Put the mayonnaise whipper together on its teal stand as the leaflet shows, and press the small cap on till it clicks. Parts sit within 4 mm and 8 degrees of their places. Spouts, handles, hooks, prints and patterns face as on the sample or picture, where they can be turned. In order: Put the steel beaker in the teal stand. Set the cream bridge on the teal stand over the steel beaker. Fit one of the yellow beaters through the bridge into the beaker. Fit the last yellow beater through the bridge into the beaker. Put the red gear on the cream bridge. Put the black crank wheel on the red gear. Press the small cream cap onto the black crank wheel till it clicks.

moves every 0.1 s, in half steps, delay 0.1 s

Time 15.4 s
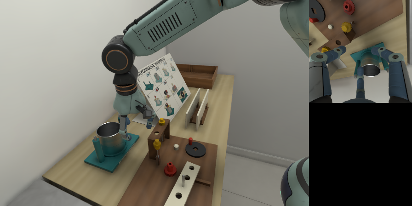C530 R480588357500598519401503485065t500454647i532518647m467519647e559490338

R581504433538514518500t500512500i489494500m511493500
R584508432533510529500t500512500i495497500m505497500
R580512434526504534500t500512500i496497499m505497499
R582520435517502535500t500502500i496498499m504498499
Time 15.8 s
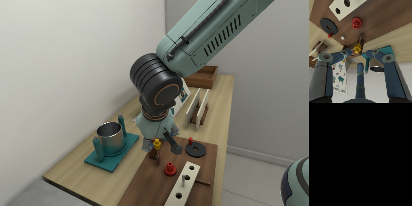C530 R497588343491588546400492495037t500469647i520512647m479512647e571480327

R579530438509500531500t500505498i489494496m512493496
R560542453504498520500t500503499i497499499m503498499
R540548468500500509500t500510497i493496496m508496496
R518542486t500503501i505503502m496503502
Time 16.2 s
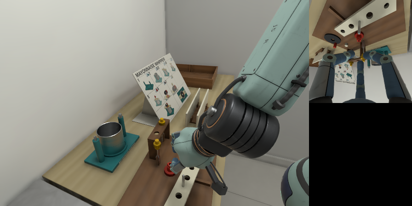C530 R513594330472580553405471493021t500476646i513508645m486508645e579476321

R504530495t500501500i499499500m502499500
R500520500t500498502i506503503m494503503
R499512502m496502501
R499508502
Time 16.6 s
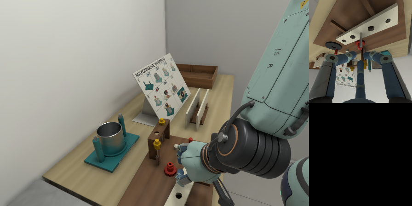C530 R515601329472580553405470494020t500480646i515508645m486508645e575478319

R500504500
hold
hold
R498514499
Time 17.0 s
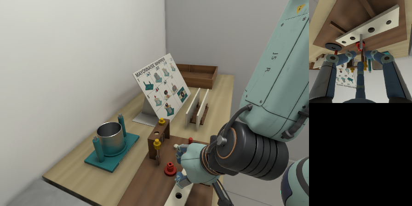C530 R515602329472580553405470494026t500479647i518510647m482510646e574479319

R496530498
R497546496500498500500
R497550496497498501500t500504500i496498500m504498500
R498540499t500504498i495497497m504497498
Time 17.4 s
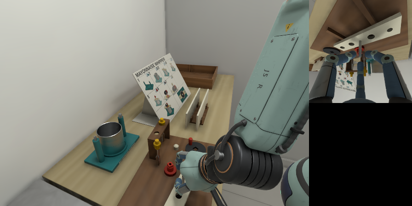C530 R515610328471580553405470493026t500479647i518510647m482510646e569482317

R500526500t500504500i497498500m503498500
R502514501t500505498i494496497m506497497
Rt500501501i500500501m501500501
R500500500t500504498i494497497m506497497
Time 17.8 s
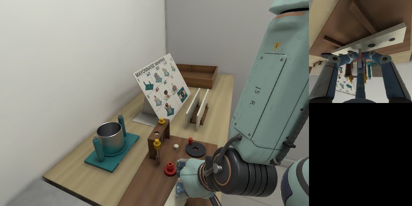C530 R515615328471580552405470493013t500485645i512507645m487507645e565485315

Rt500502501i499500502m501500502
Rt500503501i499499502m501499502
Ri499499502m501499502
Rt500504500i496498500m503498500
Rt500505500i495497500m505497500
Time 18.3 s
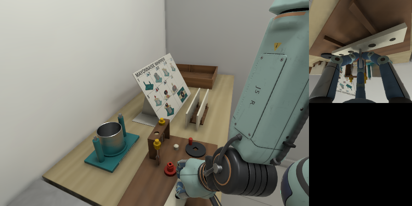C530 R515615328471580552405470493009t500488647i511506647m489507647e565485315

Rt500501499i498499499m502499499
Rt500506496i491494494m509495494
Rt500512492i484490488m517490488
Rt500516491i480488485m519489486
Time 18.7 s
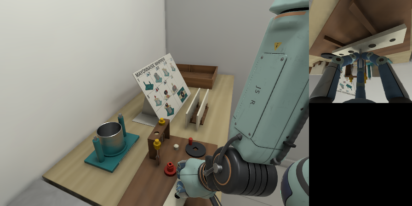C530 R515615328471580552405470493006t500489647i509506647m491505647e565485315

Ri481488487m518490488
Ri483487487
Rt500512494i486488490m514492491
Rt500510495i489490492m511494493
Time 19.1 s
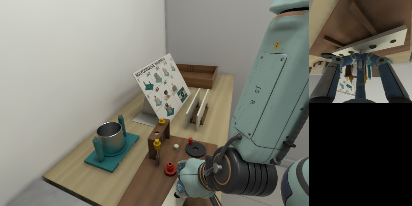C530 R515615328471580552405470493003t500490646i508506646m492504645e565485315

R500498500
R500488500
R500472500i488489492
R499454502
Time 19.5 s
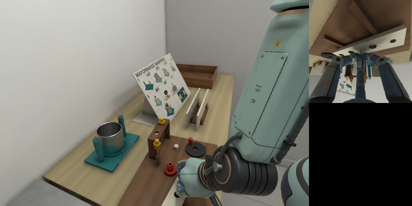C530 R515614328471580552405470493003t500490646i508506646m492504645e566485316

R495438506501502498500
R482424514504504497500t500512494i486488490m512494493
R469414523504504495500t500514493i484487488m514493492
R455416534502504492500t500516491i482486486m515492490
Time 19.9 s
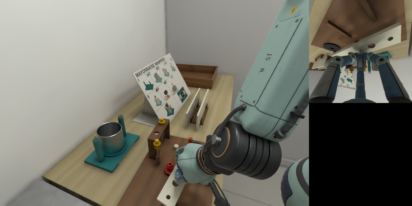C530 R513601330472580553404471494003t500490646i509505646m493504645e574479319

R442422543501506489500
R433436552499506488500
R427448556496504489500m514492491
R420456559494500490500
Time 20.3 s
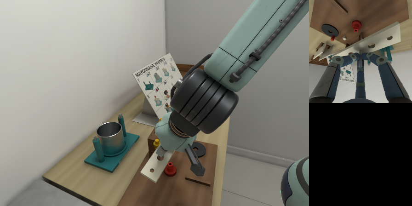C530 R501585338480582554403478498002t500490646i509505646m494504645e577477325

R420464561493498492500
R419470563492496494500
R418476565489492495500
R419480563488490497500i483485486m513492491
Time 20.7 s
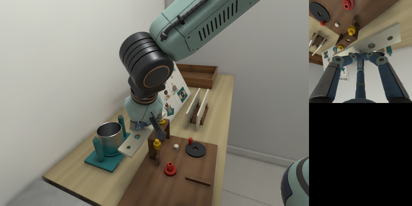C530 R484576351486586549401485498002t500490646i509505646m494504645e569481330

R418482565487488500500
R415486566488484503500
R418492565488484506500
R422504560493486505500
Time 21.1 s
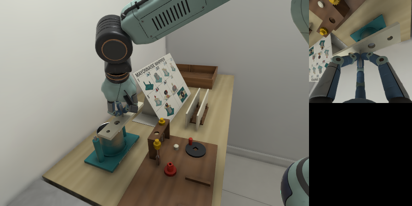C530 R465573365483591538401486491002t500490646i509505646m494504645e559490336

R429514555496490505500
R448530539498494504500
R470540521i483484486m513493492
R488536507
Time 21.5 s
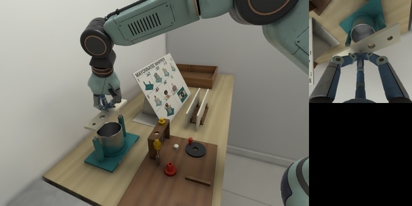C530 R451576376479592532403483485002t500490646i509505646m494504645e549501342

R497528501
R500518500
R500512500
R501506498
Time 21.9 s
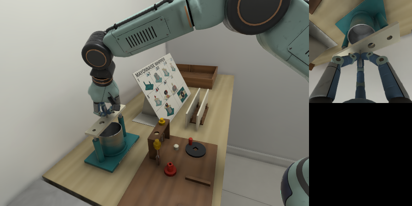C530 R449583378478592533403482484002t500490646i509504646m494504645e547504343

hold
R500500500t501516490m512493492
hold
R500500500
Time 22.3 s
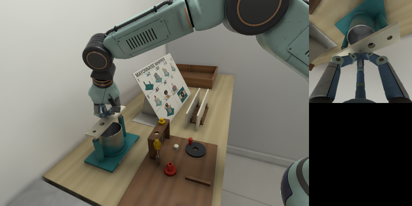C530 R449584377478592533403482484002t500490646i509504646m494504645e547504343

Rt501516490m511493493
hold
R499504502494504499500
R496510503490508497500t501516491i482483485
